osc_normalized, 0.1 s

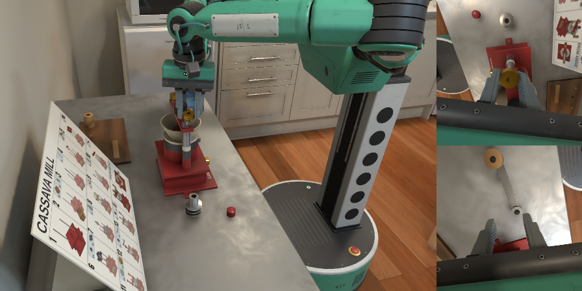R 560 7 105, 1 0 -100, -99 16 -1, 42. L 629 294 251, 0 0 -100, 96 -28 0, 28. Camera 772 1031 655, -24 -80 -55, -97 26 5

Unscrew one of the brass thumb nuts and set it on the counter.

[0.039, 0.065, 0.118, 0.000, 0.000, -0.111, 0.24, -0.003, 0.115, -0.084, -0.001, 0.000, -0.192, 1.00]
